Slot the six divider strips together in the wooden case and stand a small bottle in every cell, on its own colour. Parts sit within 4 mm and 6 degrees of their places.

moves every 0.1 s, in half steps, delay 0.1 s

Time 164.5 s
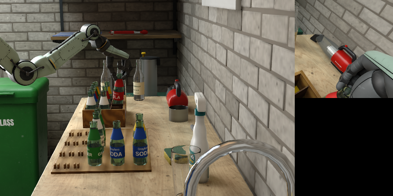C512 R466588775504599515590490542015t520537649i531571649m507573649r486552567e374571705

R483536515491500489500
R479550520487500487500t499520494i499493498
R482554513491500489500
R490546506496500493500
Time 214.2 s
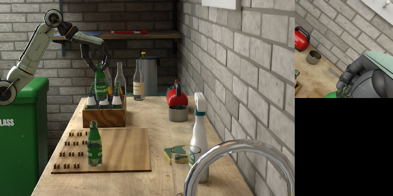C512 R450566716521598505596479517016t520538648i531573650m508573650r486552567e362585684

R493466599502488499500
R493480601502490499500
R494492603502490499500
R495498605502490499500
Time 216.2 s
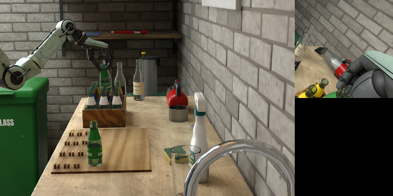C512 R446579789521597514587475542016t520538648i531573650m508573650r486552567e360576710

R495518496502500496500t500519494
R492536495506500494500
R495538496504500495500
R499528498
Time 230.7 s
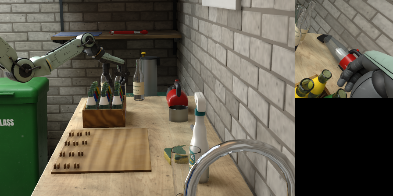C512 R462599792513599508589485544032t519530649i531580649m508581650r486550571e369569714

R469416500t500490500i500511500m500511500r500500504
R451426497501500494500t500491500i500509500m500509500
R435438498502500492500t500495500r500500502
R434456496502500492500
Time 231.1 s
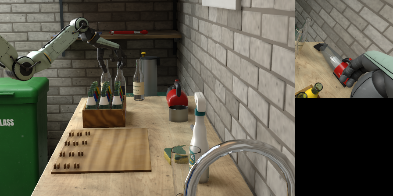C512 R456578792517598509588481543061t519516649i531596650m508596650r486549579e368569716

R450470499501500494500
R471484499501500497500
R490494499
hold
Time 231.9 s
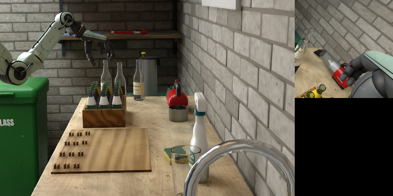C512 R445571791522597511587476543065t519514649i531598650m508598650r486549580e362573715

hold
R500502500
hold
R498500501
hold
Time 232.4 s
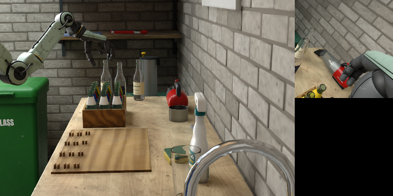C512 R445571791522597511587476543065t519514649i531598650m508598650r486549580e362573715

hold
hold
hold
hold
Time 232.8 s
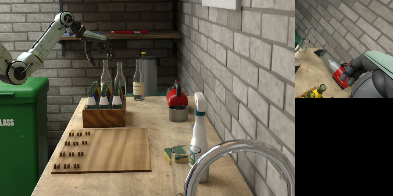C512 R444571792522597511587476543065t519514649i531598650m508598650r486549580e362573715

hold
hold
hold
hold
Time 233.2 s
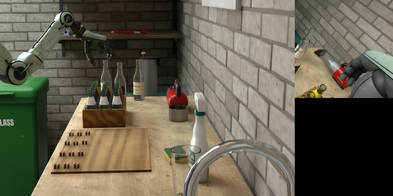C512 R444571792522597511587476543065t519514649i531598650m508598650r486549580e362573715

done
